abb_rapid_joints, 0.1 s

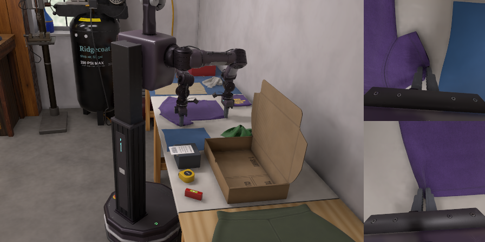R joints 90 35 -125 81 -55 5 -3, 516 -238 14, 0 0 -100, 64 77 1, 5. L joints 76 -15 -115 97 -70 -17 163, 218 -111 15, 0 0 -100, -64 -76 0, 8. Torso joints 771. Base. Camera -1175 -1253 902, 70 57 -43, 65 -76 4
T_ROB_R: MoveAbsJ [89.9,35.1,-125.0,81.4,-54.9,4.6,-2.6], vmax, fine, tool0;
T_ROB_R: g_MoveTo 5.3;
T_ROB_L: MoveAbsJ [75.9,-15.2,-115.3,97.2,-70.2,-16.6,162.5], vmax, fine, tool0;
T_ROB_L: g_MoveTo 8.0;
Set_torso [770.8];
Set_base [0.0,0.0,0.0];

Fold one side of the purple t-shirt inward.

T_ROB_R: MoveAbsJ [89.6,35.0,-125.0,81.1,-54.6,4.6,-2.6], vmax, fine, tool0;
T_ROB_R: g_MoveTo 4.9;
T_ROB_L: MoveAbsJ [75.9,-15.1,-115.3,96.8,-70.3,-15.9,162.0], vmax, fine, tool0;
T_ROB_L: g_MoveTo 5.8;
Set_base [0.0,0.2,0.0];
